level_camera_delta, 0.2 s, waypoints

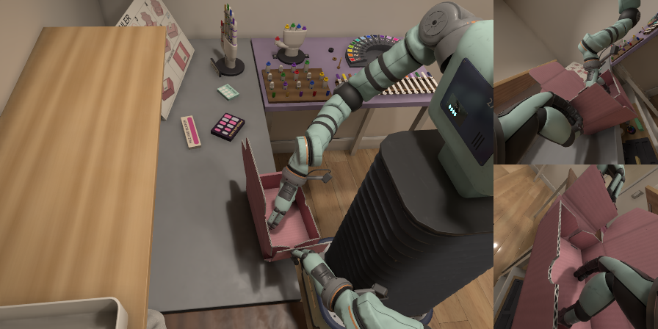R 124 822 497, -16 98 7, -46 -1 -89, 63, tips 12 2 105, 16 77 105, 4 78 105. L 165 744 321, -18 90 39, 55 43 -72, 0, tips 14 -39 98, 18 -48 102, 3 -53 102. Base. Camera 837, 4 77 63, 100 -5 0

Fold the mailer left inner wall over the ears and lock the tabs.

R500509502501500499500t501501500i502500500m500499500 L494501509502511511528t498520507i500488504m500493503
